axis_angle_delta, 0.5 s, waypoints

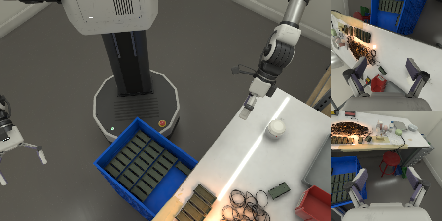R 650 -261 244, 79 36 -49, 52 -83 22, 96. L 492 419 175, 42 -39 -82, -69 45 -57, 96. Camera 898 118 988, -48 4 -88, 11 99 -1

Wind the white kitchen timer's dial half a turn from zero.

right position: 0.0 0.0 0.0; rotation: 0.61 -0.79 0.07 0.1
left position: 4.9 3.4 -3.1; rotation: -0.58 -0.26 0.77 44.8
